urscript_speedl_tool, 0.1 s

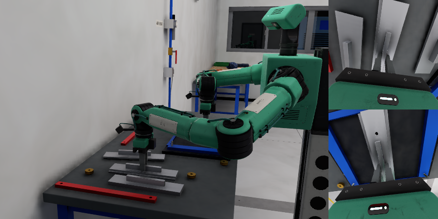R 207 417 1442, 0 100 0, 25 0 97, 12. L -73 476 1086, -1 100 0, 24 0 97, 12. Base. Camera 1356, 0 23 97, 100 -1 0

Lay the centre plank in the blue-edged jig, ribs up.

speedl(in_tool([0.021, 0.004, 0.063, 0.00, 0.00, 0.00]), a=5) # right
rq_move(255) # right
speedl(in_tool([0.000, 0.000, 0.000, 0.00, 0.00, 0.00]), a=5) # left
rq_move(255) # left
set_base([0.000, 0.000, 0.00])
